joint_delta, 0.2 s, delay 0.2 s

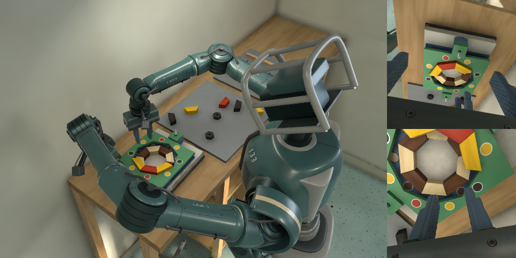R joints 102 18 -101 75 -76 86 -86, 529 -65 158, 0 1 -100, 62 78 1, 35. L joints 128 32 -126 80 -41 78 108, 510 157 255, -7 -28 -96, 97 -26 0, 110. Torso joints 406. Base. Camera 6 758 1139, 27 -66 -70, -93 -38 0

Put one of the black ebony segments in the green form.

R514654470563491493483500 L500500500500500501500500 B500500500
